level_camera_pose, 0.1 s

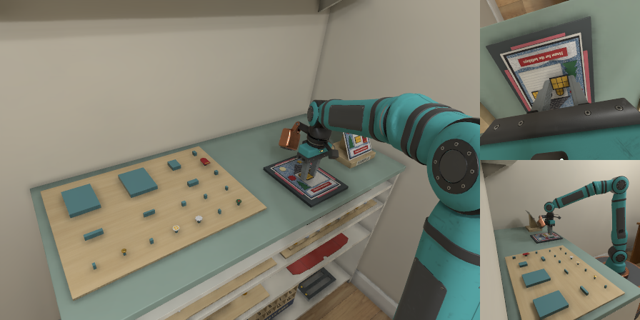R 280 588 832, -1 100 0, -81 -1 -58, 34. Camera 1417, 4 55 83, 100 -8 0
R570647458499600500419499442034

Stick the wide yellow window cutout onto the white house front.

R574648459500600500419500442032
